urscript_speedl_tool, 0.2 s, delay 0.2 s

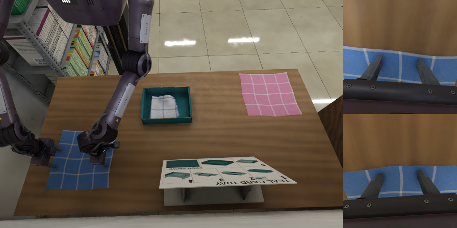R -563 855 228, 0 100 0, -1 0 100, 71. L -323 856 232, 0 100 1, 1 1 -100, 71. Base. Camera 871, -2 88 47, 100 2 0

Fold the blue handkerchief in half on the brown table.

speedl(in_tool([0.002, 0.001, 0.002, 0.00, 0.00, 0.00]), a=5) # right
rq_move(90) # right
speedl(in_tool([0.001, 0.002, 0.010, 0.00, 0.00, 0.00]), a=5) # left
rq_move(98) # left
set_base([0.000, 0.000, 0.00])
